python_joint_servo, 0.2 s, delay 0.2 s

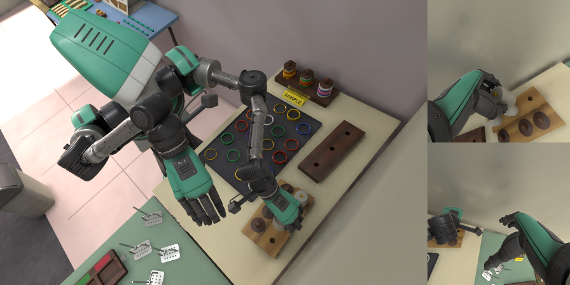R joints 133 6 -76 52 -106 102 -128, 586 -18 471, 0 0 -100, 99 -17 0, 96, tips 15 -12 123, 21 106 124, 4 106 125, -13 107 122, -28 104 102. L joints 105 24 -83 69 61 -78 55, 693 109 204, 0 0 -100, -99 -16 0, 38, tips 15 -20 124, 21 -74 125, 3 -73 125, -12 -66 122, -28 -68 109. Torso joints 203. Base. Camera 799 -31 985, -51 16 -85, 58 79 -20
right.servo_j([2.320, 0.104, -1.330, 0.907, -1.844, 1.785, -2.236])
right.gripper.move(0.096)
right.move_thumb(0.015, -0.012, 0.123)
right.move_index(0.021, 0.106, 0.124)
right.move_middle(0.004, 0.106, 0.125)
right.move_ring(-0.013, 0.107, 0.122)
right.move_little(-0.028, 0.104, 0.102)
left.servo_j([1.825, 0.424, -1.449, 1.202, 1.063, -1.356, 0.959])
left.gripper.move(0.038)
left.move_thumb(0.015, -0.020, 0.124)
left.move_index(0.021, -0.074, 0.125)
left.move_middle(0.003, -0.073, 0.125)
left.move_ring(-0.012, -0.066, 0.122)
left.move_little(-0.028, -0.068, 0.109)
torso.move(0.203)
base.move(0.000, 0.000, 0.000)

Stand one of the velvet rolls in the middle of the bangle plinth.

right.servo_j([2.318, 0.106, -1.330, 0.911, -1.844, 1.785, -2.234])
left.servo_j([1.824, 0.715, -1.434, 1.414, 1.115, -1.344, 0.877])
left.gripper.move(0.024)
left.move_thumb(0.017, -0.049, 0.115)
left.move_index(0.020, -0.055, 0.120)
left.move_middle(0.004, -0.062, 0.122)
left.move_ring(-0.012, -0.067, 0.122)
left.move_little(-0.028, -0.069, 0.109)
